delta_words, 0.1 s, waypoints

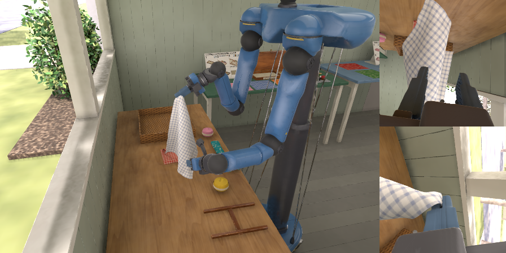R -64 457 1149, -85 50 -19, -48 -87 -11, 2. L 6 692 942, -39 52 76, -91 -11 -39, 40. Base. Camera 929, -1 48 88, 100 2 0

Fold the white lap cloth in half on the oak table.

R right 0 tipright 1 open 1 L right 0 tipaway 0 B500500500
